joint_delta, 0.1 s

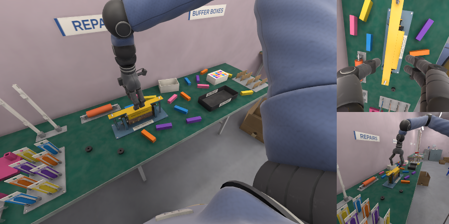R joints 124 27 -114 121 -66 14 -13, 662 -51 955, 14 4 -99, -95 -27 -15, 62, tips 0 -43 176, 15 42 178, -15 42 178. Torso joints 554. Base. Camera 131 -34 1372, 66 -26 -71, -36 -93 0

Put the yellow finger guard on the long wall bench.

R485506491494499474539501t500500500i500500500m500500500 B500500500
